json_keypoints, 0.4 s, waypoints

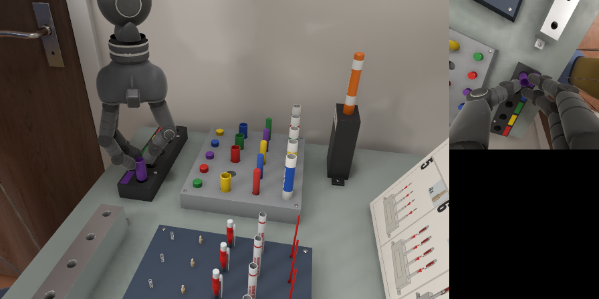R 521 -34 46, -5 -4 -100, -99 -9 5, 5, tips 0 -17 176, 15 16 178, -15 5 175. Camera 633 -598 418, 6 83 -55, 100 -8 -1
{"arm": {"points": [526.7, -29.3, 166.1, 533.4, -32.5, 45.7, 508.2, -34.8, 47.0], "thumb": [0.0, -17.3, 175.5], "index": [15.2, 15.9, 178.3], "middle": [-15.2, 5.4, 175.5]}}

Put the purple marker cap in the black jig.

{"arm": {"points": [525.5, -30.1, 144.2, 530.8, -32.8, 23.9, 510.9, -34.6, 24.8], "thumb": [0.0, -12.1, 173.4], "index": [15.2, 8.6, 175.6], "middle": [-15.2, 4.9, 175.2]}}
